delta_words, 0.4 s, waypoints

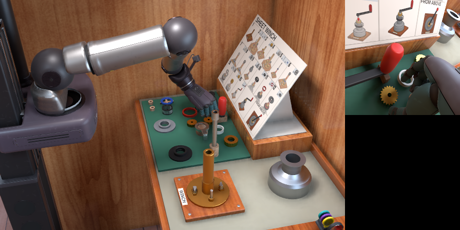R 100 898 1283, 13 98 16, 77 0 -63, 32, tips 15 15 124, 15 79 126, 6 43 74, -10 40 66, -21 39 60. Base. Camera 954, -2 57 82, 100 3 0

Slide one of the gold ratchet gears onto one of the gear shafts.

R right 5 down 31 away 8 tipaway 0t500500500i500500500m500500500r500500500l500500500 B500500500
